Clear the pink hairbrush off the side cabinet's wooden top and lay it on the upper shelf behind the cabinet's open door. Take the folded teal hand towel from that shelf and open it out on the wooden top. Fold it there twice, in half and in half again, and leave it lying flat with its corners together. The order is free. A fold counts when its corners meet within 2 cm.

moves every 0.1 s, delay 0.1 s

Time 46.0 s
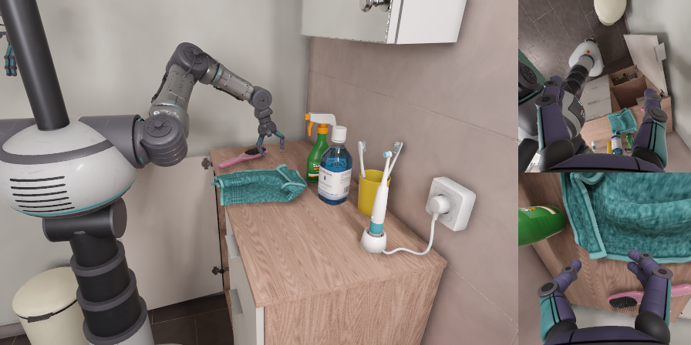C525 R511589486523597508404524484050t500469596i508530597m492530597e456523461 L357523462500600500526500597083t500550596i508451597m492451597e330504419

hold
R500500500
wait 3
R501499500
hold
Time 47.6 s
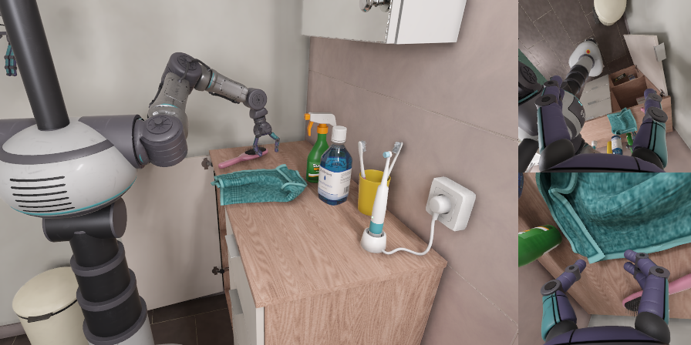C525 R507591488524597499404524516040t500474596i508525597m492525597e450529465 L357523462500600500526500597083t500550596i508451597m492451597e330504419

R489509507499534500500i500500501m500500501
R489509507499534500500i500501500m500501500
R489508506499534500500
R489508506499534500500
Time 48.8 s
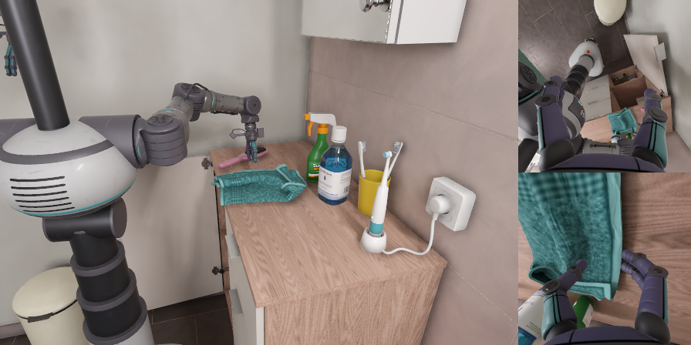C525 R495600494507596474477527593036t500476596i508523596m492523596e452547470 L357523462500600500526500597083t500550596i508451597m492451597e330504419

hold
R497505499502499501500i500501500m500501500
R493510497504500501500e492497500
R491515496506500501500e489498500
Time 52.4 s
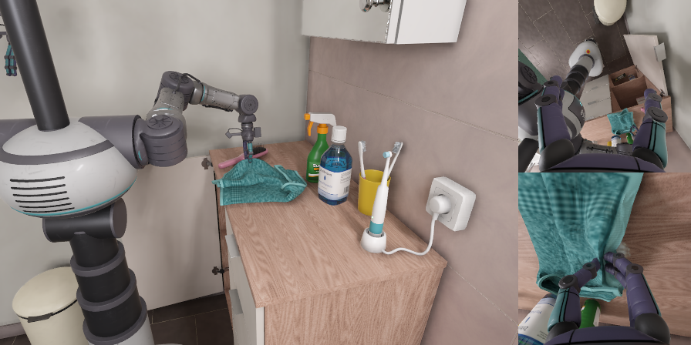C525 R492597488504598483477517596000t500492597i508504598m492504598e445539468 L357523462500600500526500597083t500550596i508451597m492451597e330504419

hold
hold
R501497495
R503493490
R506487482502500501500
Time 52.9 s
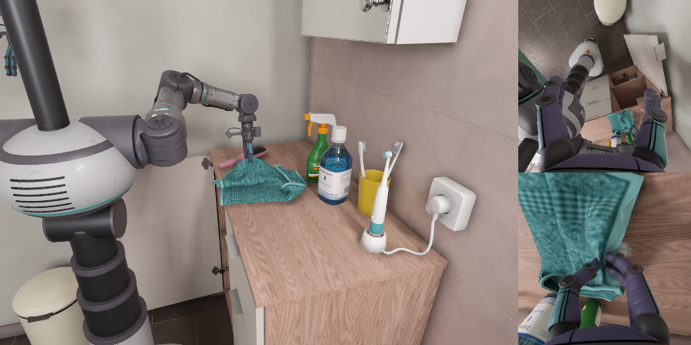C525 R493596486504598483477517596000t500492597i508504598m492504598e444538468 L357523462500600500526500597083t500550596i508451597m492451597e330504419

R508483474503500501500
R510482466503500501500
R511482461503500501500
R512484458504500500500
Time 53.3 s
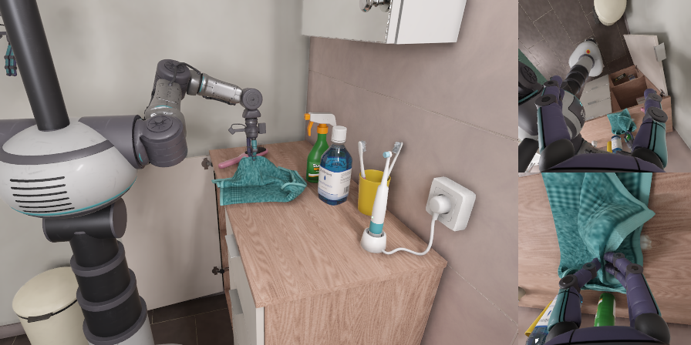C525 R496590475503599487476513596000t500492597i508504598m492504598e444532466 L357523462500600500526500597083t500550596i508451597m492451597e330504419

R512488456504500500500
R512491456504500500500
R513494456504500499500
R513496455504500499500e521479487
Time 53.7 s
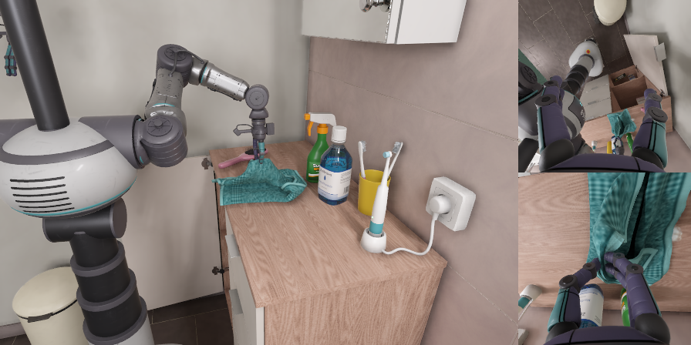C525 R502585457503600494476507597000t500492597i508504598m492504598e448523462 L357523462500600500526500597083t500550596i508451597m492451597e330504419

R513497455504500498500
R512498459504500498500
R510499464504499498500
R507499474
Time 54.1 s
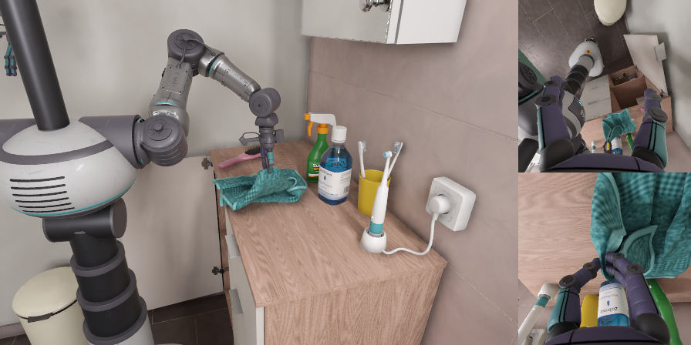C525 R507584439505600500477501597000t500492597i508504598m492504598e457515456 L357523462500600500526500597083t500550596i508451597m492451597e330504419

R505499484501500499500
R502500492
hold
hold
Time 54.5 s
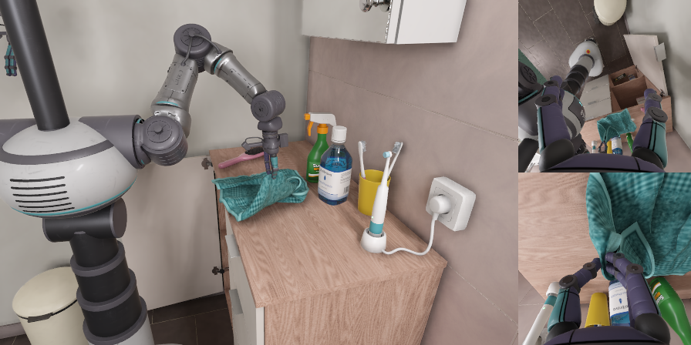C525 R508584433507600502476500597000t500492597i508504598m492504598e463512452 L357523462500600500526500597083t500550596i508451597m492451597e330504419

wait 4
R501502497501499500500
R502506492501498500500
R503512485502497501500
R504517480502495501500
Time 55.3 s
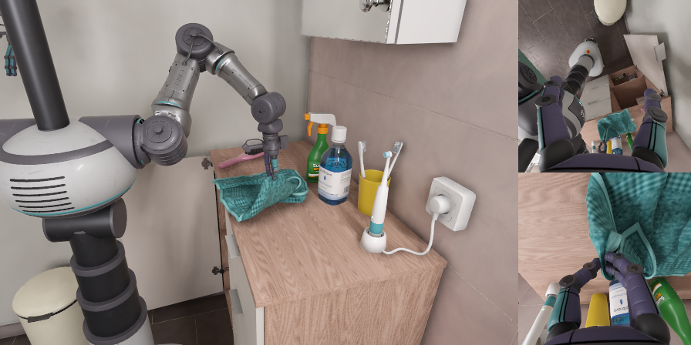C525 R509585431507600503475499597000t500492597i508504598m492504598e465512451 L357523462500600500526500597083t500550596i508451597m492451597e330504419

R505521474503494502500
R506523470503493502500e541499470
R506524467503492502500
R506523466504492502500e539511471
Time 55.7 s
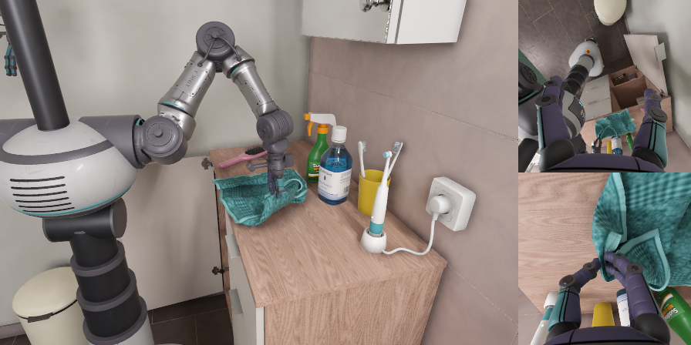C525 R511594421504600507467495594000t500492597i508504598m492504598e479511442 L357523462500600500526500597083t500550596i508451597m492451597e330504419

R507520464504492503500e536521479
R507518463505493503500e534528484
R507516462505494502500e532532486
R508513461504496502500e528532483
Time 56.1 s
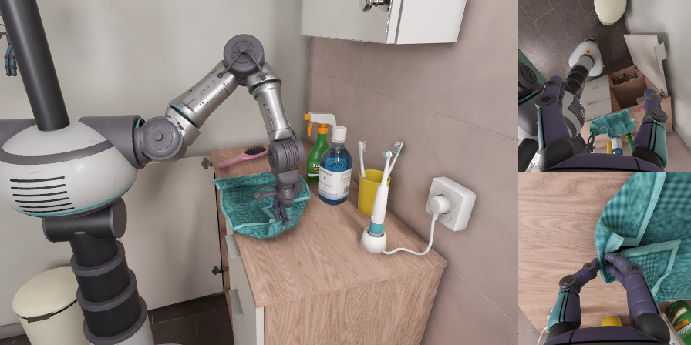C525 R514603406498599514457487589000t500493597i508504598m492504598e495519432 L357523462500600500526500597083t500550596i508451597m492451597e330504419

R509511460504499502500e524531480
R508510461504502502500e521535479
R507507465504503502500e517533480
R506505470503503502500e513531482
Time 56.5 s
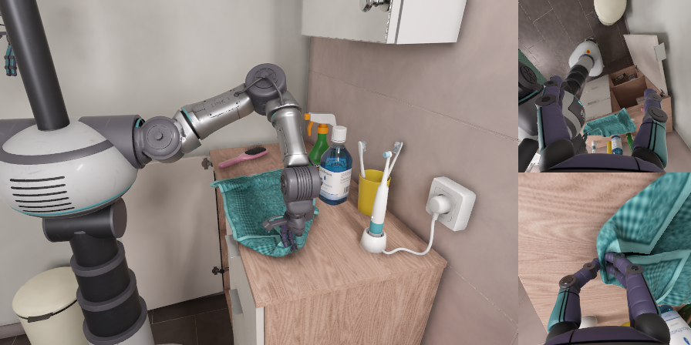C525 R517608390495598520456480587000t500493597i508504598m492504598e506533424 L357523462500600500526500597083t500550596i508451597m492451597e330504419

R504504478502503501500e508523487
R503503486e504515493
R502501493
hold
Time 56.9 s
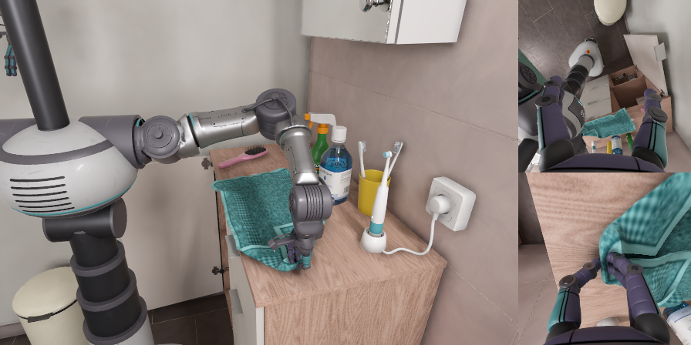C525 R519610380494597524460476588000t500493597i508504598m492504598e510543418 L357523462500600500526500597083t500550596i508451597m492451597e330504419

R500500500
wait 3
Rt500531473i500474480m500475481
Rt500516489i500489492m500490493
Rt500496498i500508498m500508498
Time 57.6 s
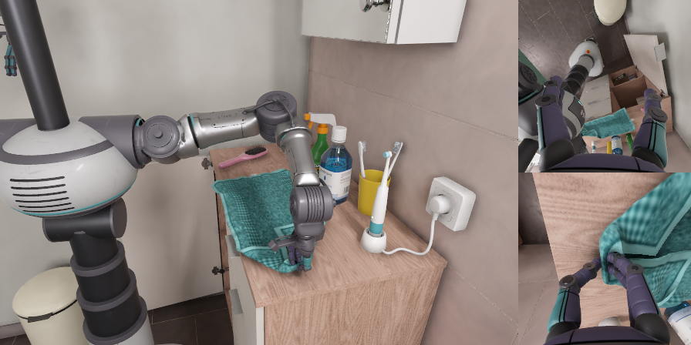C525 R519610379494597523460476588000t500493597i508504598m492504597e510544418 L357523462500600500526500597083t500550596i508451597m492451597e330504419

Rt500489500i500513499m500513500
Rt500488500i500514499m500513500
Ri500509500
Rt500497500i500504500m500503500
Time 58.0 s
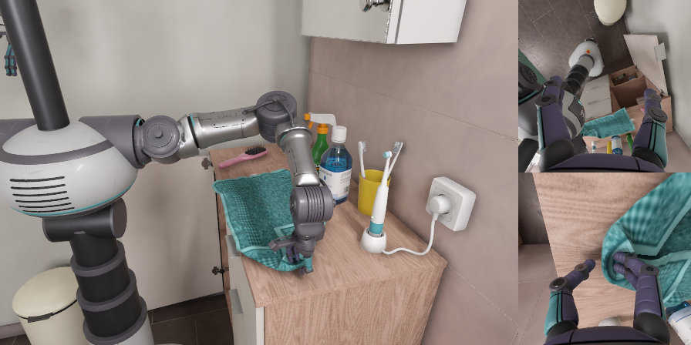C525 R519610379494597523460476588022t500483596i508516596m492516597e510544418 L357523462500600500526500597083t500550596i508451597m492451597e330504419

hold
R500499499t500501500i500500501
R501497497
R501493496i500499500
R500488497
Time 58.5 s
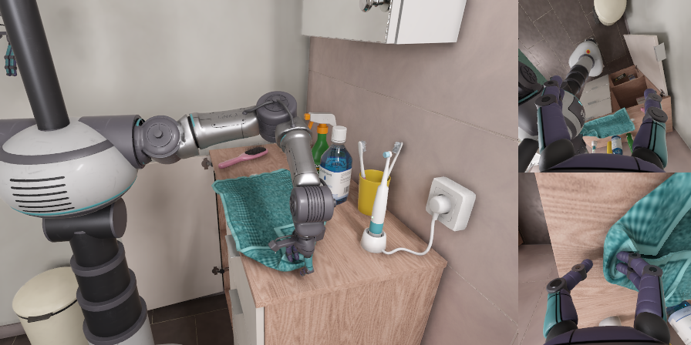C525 R519609379494597523460476588025t500481596i508518597m492518597e510544418 L357523462500600500526500597083t500550596i508451597m492451597e330504419

R498482500500501500500
R496478505499503501500t500499500i500501500m500501500
R494480511497505502500t500496500i500505500m500504500
R492484517494508502500m500505500
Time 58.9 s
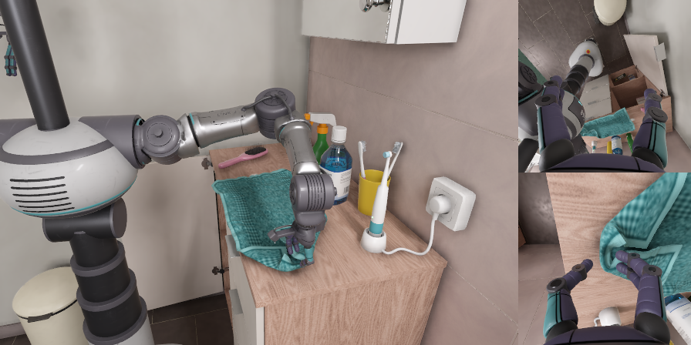C525 R519603379494597523461477589024t500482596i508517597m492518597e509541420 L357523462500600500526500597083t500550596i508451597m492451597e330504419

R489489523492511503500t500497500
R487494526490513504500m500502500
R487496527490514504500
R487496527490514504500
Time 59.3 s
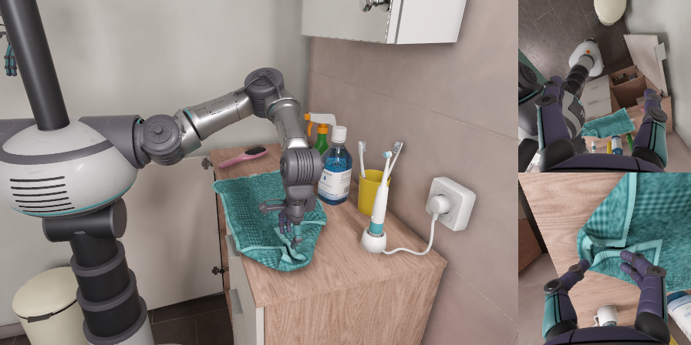C525 R514598389492599511479488597033t500478596i508522597m492522597e501531434 L357523462500600500526500597083t500550596i508451597m492451597e330504419

R488496526490513504500
R490497523491512504500
R492498518494509503500
R494499512496506502500
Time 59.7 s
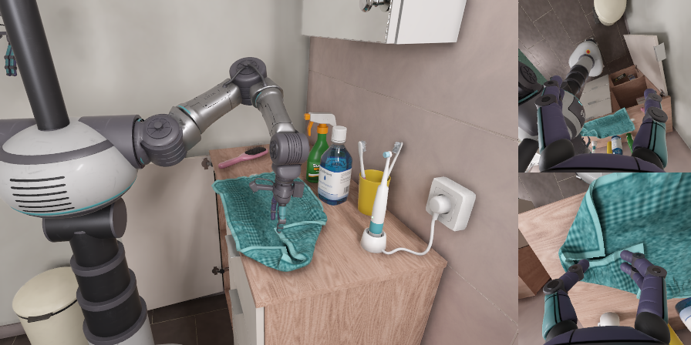C525 R509596398488599500496499600033t500478596i508522597m492522597e494529444 L357523462500600500526500597083t500550596i508451597m492451597e330504419

R496499506498504501500
hold
R500500500500500500500
hold
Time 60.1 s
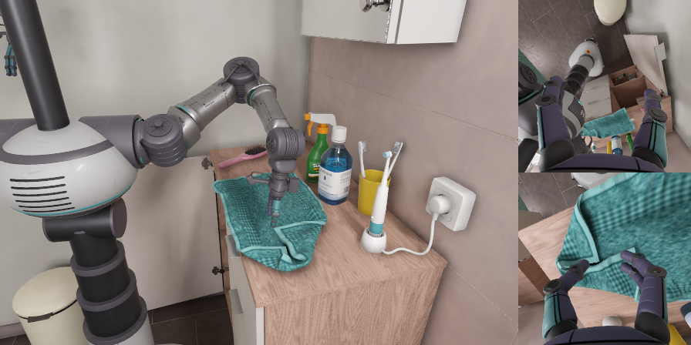C525 R507596402487599497502503600033t500478596i508522597m492522597e491530448 L357523462500600500526500597083t500550596i508451597m492451597e330504419

Rt500499500
R503501504500497499500t500498500i500502500m500502500
R508504509499493497500
R514510516498488493500m500501500e491497507
R519515523497483491500e490498508
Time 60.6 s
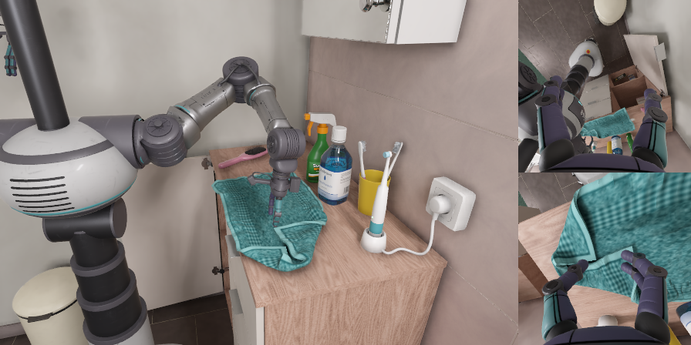C525 R509597403489599496497504600035t500476596i508523597m492523597e490530449 L357523462500600500526500597083t500550596i508451597m492451597e330504419

R518519521497484491500
R512522514498490494500
R506522506499495497500
R502519502
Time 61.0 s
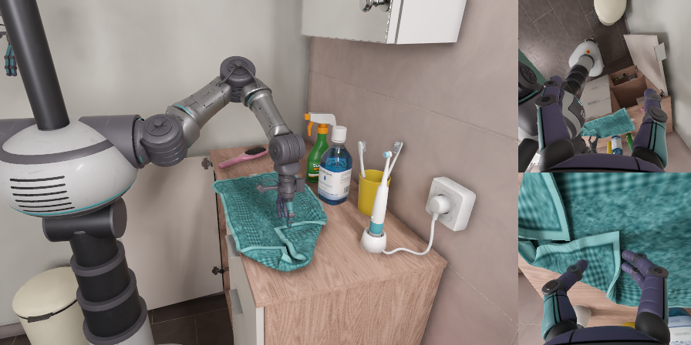C525 R516605411501600491478509597036t500476596i508524597m492523597e488530452 L357523462500600500526500597083t500550596i508451597m492451597e330504419

R500514500t500504500i500496500m500496500
R500508499t500505500i500495500m500495500
R500504499i500495500m500495500
R500501499t500504500i500495500m500495500
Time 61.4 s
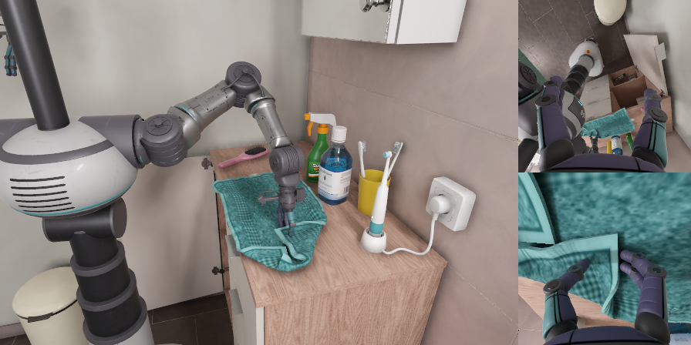C525 R516611412503600491476510597031t500479596i508521597m492521597e490533450 L357523462500600500526500597083t500550596i508451597m492451597e330504419

R500500498t500504500i500495500m500495500
R500500497t500504500i500495500m500495500
Rt500504500i500495500m500495500
R501500498t500504500i500495500m500495500
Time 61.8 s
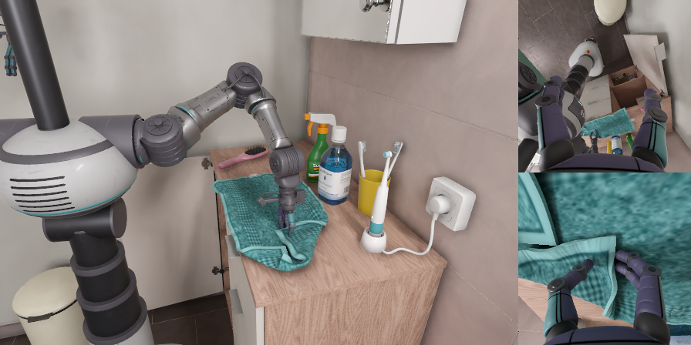C525 R517611411503600491476510597022t500483596i508517597m492515597e491533450 L357523462500600500526500597083t500550596i508451597m492451597e330504419

R501499498t500505500i500494500m500495500
R500499498t500505500i500493499m500495500
R500499498t500505500i500493499m500495500
R500499498t500505500i500493499m500495500
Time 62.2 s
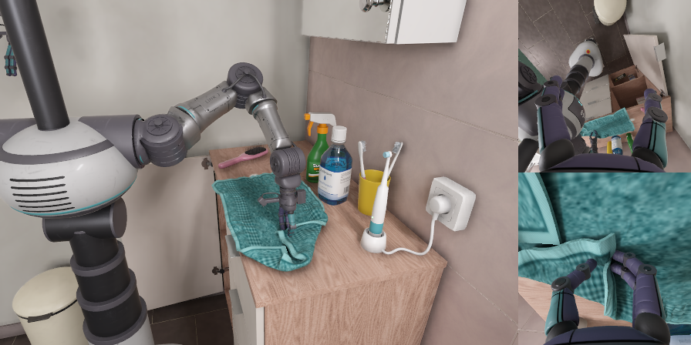C525 R517611410503600491476510597014t500486596i508513597m492510597e491533450 L357523462500600500526500597083t500550596i508451597m492451597e330504419

R501499498t500506500m500494500
R501500498t500506499i500493499m500493499
R500500498t500506499i500493499m500492499
R500500498t500502499i500492499m500492499
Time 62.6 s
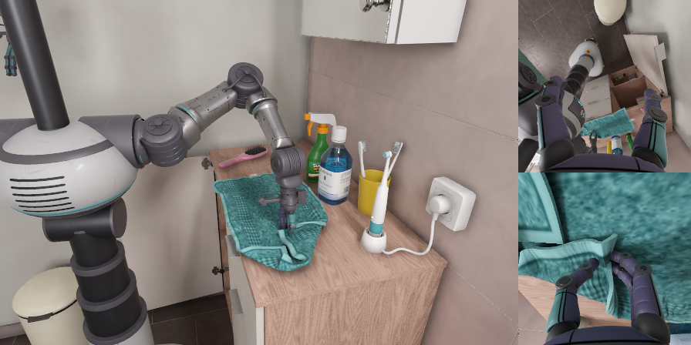C525 R517611410503600491476510597009t500488597i508510598m492508598e491533449 L357523462500600500526500597083t500550596i508451597m492451597e330504419

Ri500491499m500497499
Ri500491498
R500498500i500490498m500498498
R500495500t500514494i500489494m500488495
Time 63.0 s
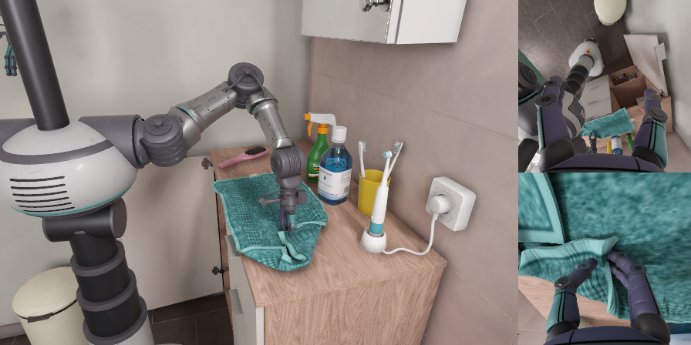C525 R517611409503600491476510597009t500486598i508507599m492507598e492533449 L357523462500600500526500597083t500550596i508451597m492451597e330504419

R500490500t500526484i500480487m500479488
R500485500t500533473i500474479m500473481
R500482500t500533471i500472478m500473479
R500481500
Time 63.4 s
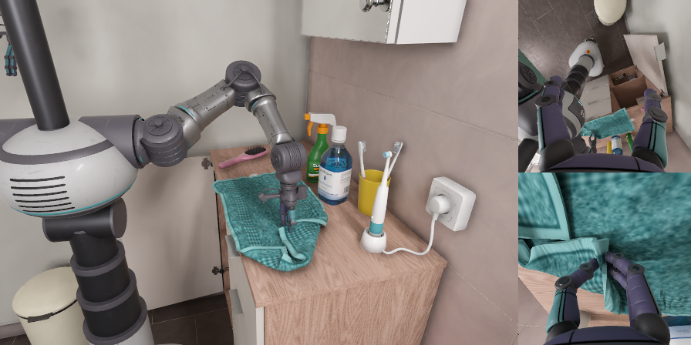C525 R517607409503600491476510597002t500489596i508503597m492502596e490532450 L357523462500600500526500597083t500550596i508451597m492451597e330504419

R500484500
R500488500
R500493500
hold
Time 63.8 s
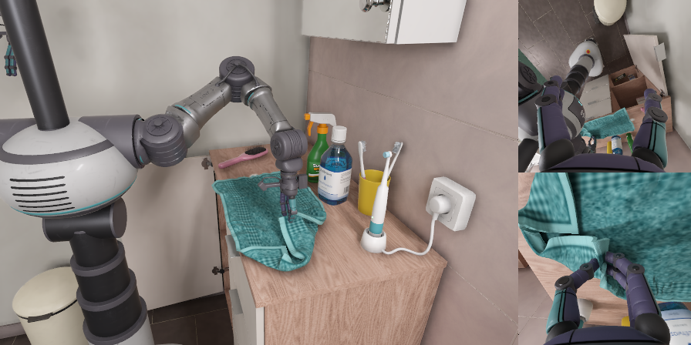C525 R517600409503600491476510597001t500490596i508503597m492502596e487529452 L357523462500600500526500597083t500550596i508451597m492451597e330504419

hold
hold
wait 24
R502497498500497499500
R504495497500493498500
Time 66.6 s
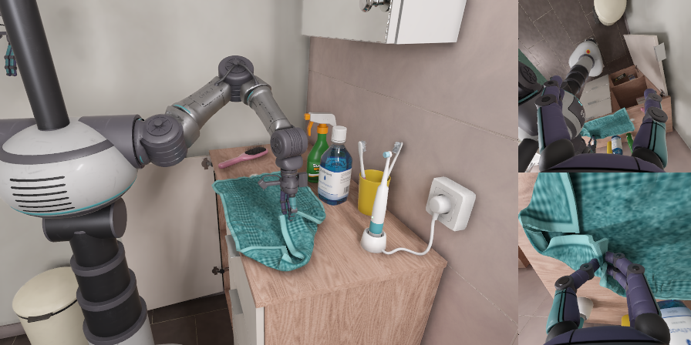C525 R517599409503600491476510597001t500490596i508503597m492502596e487529452 L357523462500600500526500597083t500550596i508451597m492451597e330504419

R508491495500488497500
R512488492500482496500
R515486490500477495500
R518486489500475494500
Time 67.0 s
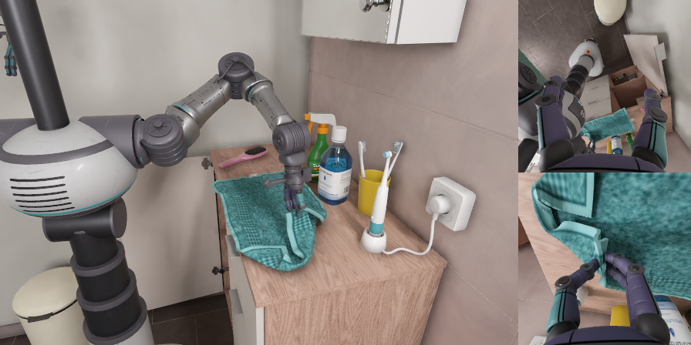C525 R521595407509599492457511589001t500490596i508503597m492502596e487527450 L357523462500600500526500597083t500550596i508451597m492451597e330504419

R521488488500474494500e509490483
R523491487499473495500
R525495487498472495500
R526499487497472496500
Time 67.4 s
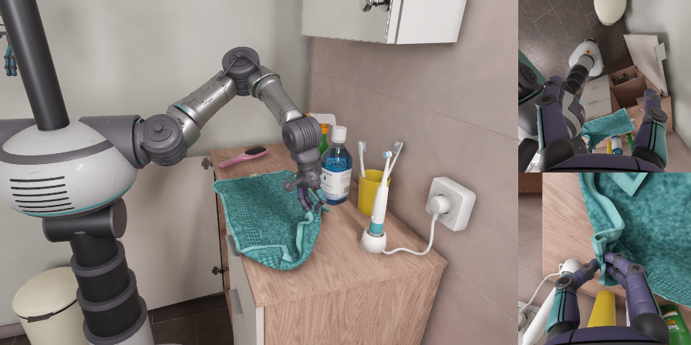C525 R531591402519598497427516566000t500491595i508503597m492501596e491524443 L357523462500600500526500597083t500550596i508451597m492451597e330504419

R526503487497472496500
R525507487497473496500
R524512488497473495500
R523517488496474495500
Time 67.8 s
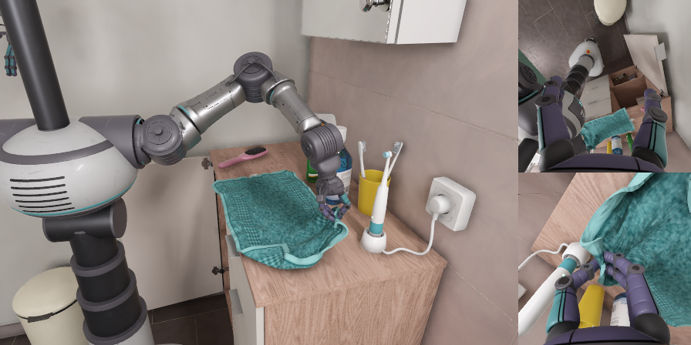C525 R542593396525597502408523532000t500491595i508503597m492501596e498526435 L357523462500600500526500597083t500550596i508451597m492451597e330504419

R521522489496475495500
R520526490496476495500
R518527492497480495500
R514526493498484496500
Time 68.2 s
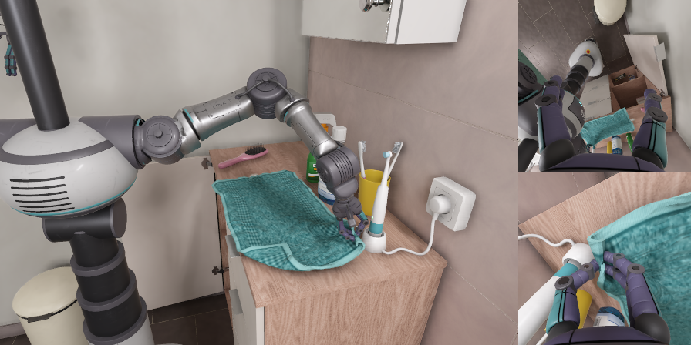C525 R551603392530595507405531496000t500491595i508503597m492501596e505533426 L357523462500600500526500597083t500550596i508451597m492451597e330504419

R510520496498489497500
R506513498499494498500t500531473
R502506499499497499500
hold
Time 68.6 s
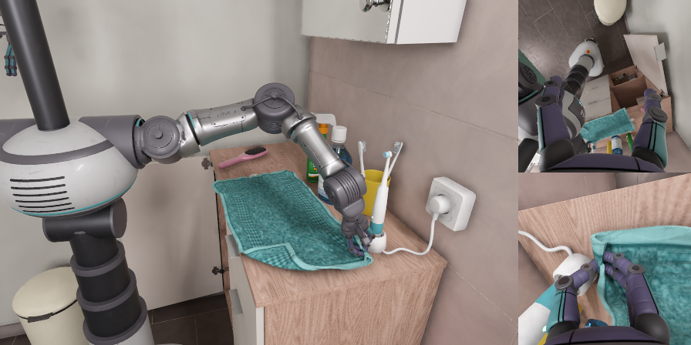C525 R554610390533594510408534482000t500491595i508503597m492501596e509540421 L357523462500600500526500597083t500550596i508451597m492451597e330504419

R500500500500500500500
hold
Ri500473478m500475480
Rt500525483i500481486m500483488
Rt500508495i500498496m500500497
Rt500494500i500511499m500513500
Rt500492501i500513500m500514501
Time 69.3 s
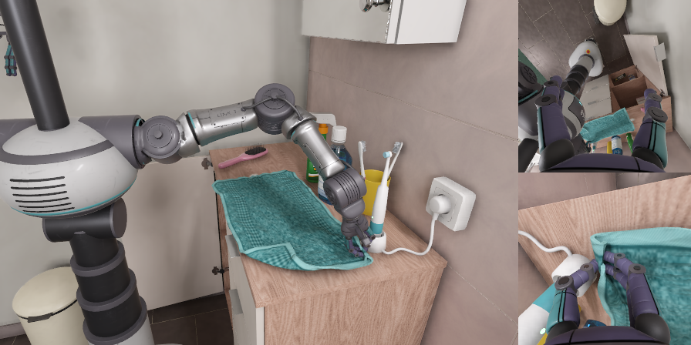C525 R554610390533594510408534482001t500491595i508504597m492503596e509541421 L357523462500600500526500597083t500550596i508451597m492451597e330504419

Rt500490502i500513500m500514501
Rt500495501i500506501m500507501
Rt500499500m500502500
R500499499
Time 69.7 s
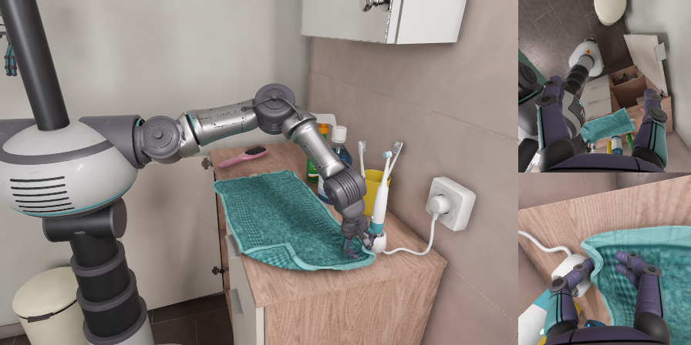C525 R554610390533594510408534482023t500482596i508517596m492517597e509541421 L357523462500600500526500597083t500550596i508451597m492451597e330504419

R500497499
R500494499500501500500
R497489500501503501500e497491503
R493483500501505503500i500499500e496487504
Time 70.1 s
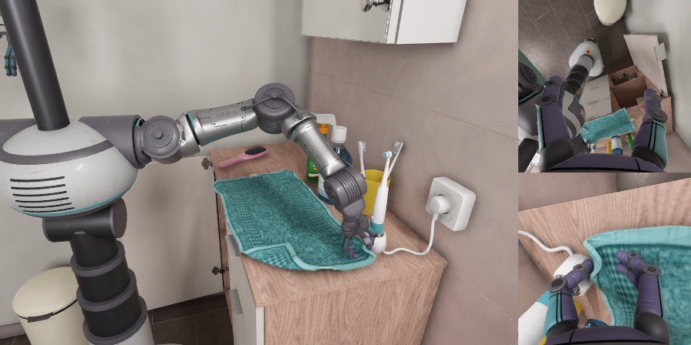C525 R554609390533594509408534482023t500483596i508517597m492517597e508540421 L357523462500600500526500597083t500550596i508451597m492451597e330504419

R486478500502510505500
R480476501503515506500t500498500i500502500m500502500
R475479502503520507500t500494500i500506500m500505500
R472484504504524508500t500493500i500507500m500507500
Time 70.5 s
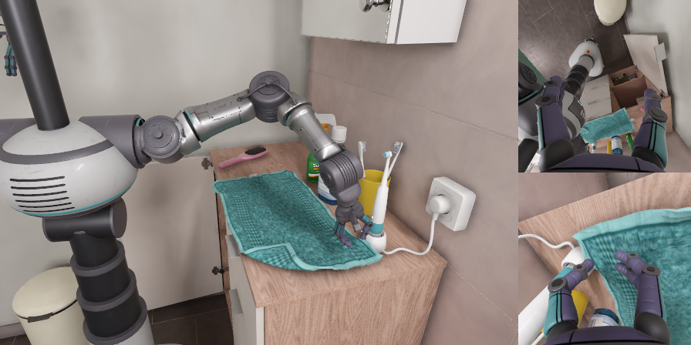C525 R549601390528596508404529496023t500483596i508517597m492517597e506534425 L357523462500600500526500597083t500550596i508451597m492451597e330504419

R470489504504527508500m500505500
R469493504504529508500
R469495504503530509500
R470497505503531508500
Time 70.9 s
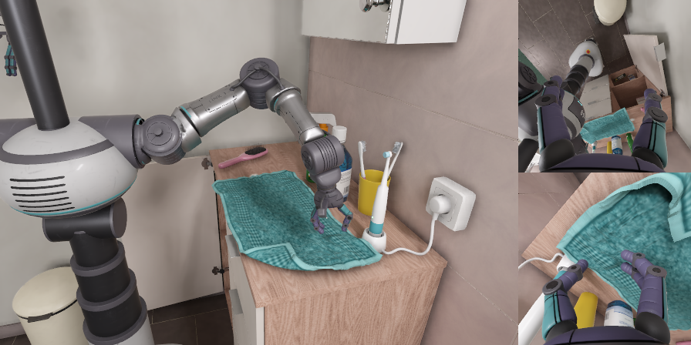C525 R536596392519598504408517535035t500476596i508523597m492523597e501528432 L357523462500600500526500597083t500550596i508451597m492451597e330504419

R470500504502531507500
R470503503501531506500e491495511
R471506503499531505500
R473508502497531503500
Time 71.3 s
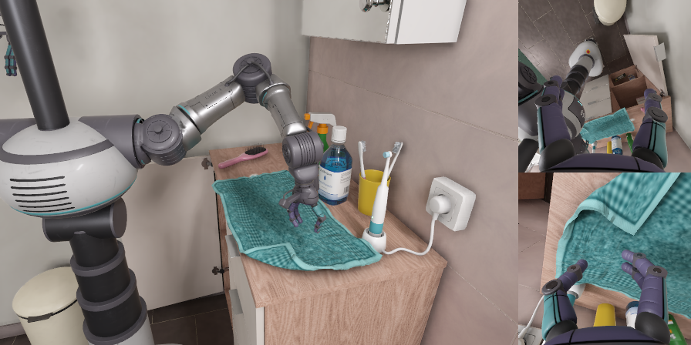C525 R523596393510599500431507572036t500476596i508523597m492523597e497526437 L357523462500600500526500597083t500550596i508451597m492451597e330504419

R475509502496528503500
R478508502497525503500
R484506501498518502500
R490504500499511501500
